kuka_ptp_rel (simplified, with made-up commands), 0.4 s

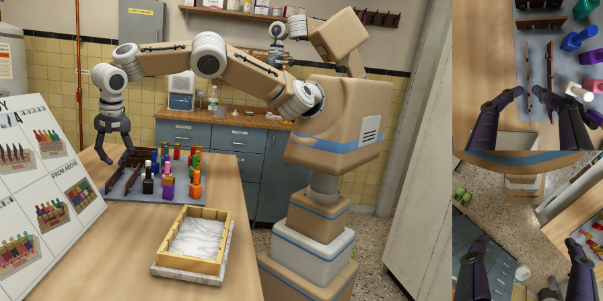R joints 162 -20 -115 73 -50 76 107, 279 51 1140, 0 0 -100, 0 100 0, 126, tips 0 -74 146, 0 74 147. L joints -39 123 -7 50 -48 61 133, 335 688 934, 15 -14 -98, -68 -73 0, 13, tips 0 15 146, 0 -14 146. Torso joints 437. Base. Camera -418 1071 1223, 64 -72 -27, -73 -68 10

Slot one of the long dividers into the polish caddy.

L: PTP_REL {A1 -0.90, A2 -2.71, A3 2.64, A4 2.27, A5 0.91, A6 -4.72, A7 0.97}
L: GRIP(12.8)
